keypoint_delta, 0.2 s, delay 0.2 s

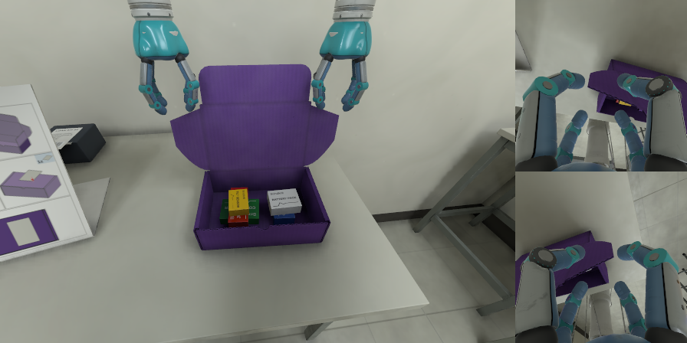R 153 159 390, 1 99 -12, 48 -10 -87, 51, tips 0 -33 123, 32 0 123, 0 32 123, -32 0 123. L -158 155 370, 1 99 -11, 43 9 90, 52, tips 0 33 123, 33 0 123, 0 -33 123, -33 0 123. Base. Head -3 42. Camera 381, 0 67 74, 100 0 0

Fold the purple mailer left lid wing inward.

R500535487504500496497502508t500503500i496500499m500496500r504500499 L499536488496500493503501507t500495499i497500500m500503500r504500500 B500500500 E500500
